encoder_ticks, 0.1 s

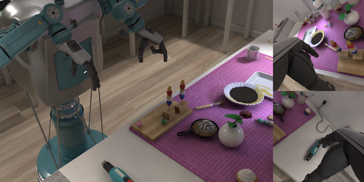R joints 114 48 -69 137 79 -103 85, 429 -164 279, 0 0 -100, 100 0 0, 96, tips 15 -12 123, 21 106 124, 4 106 125. L joints 135 28 -107 124 85 -99 130, 467 147 230, 0 0 -100, -76 -66 0, 54, tips 15 1 125, 15 -94 126, 6 -44 74. Torso joints 199. Camera 1152 -681 828, -56 60 -57, 74 67 -4
3344,2599,1260,3611,2943,878,3010,96,15,-12,123,21,106,124,4,106,125,3587,2372,831,3456,3016,923,3533,54,15,1,125,15,-94,126,6,-44,74,199

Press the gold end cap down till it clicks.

done
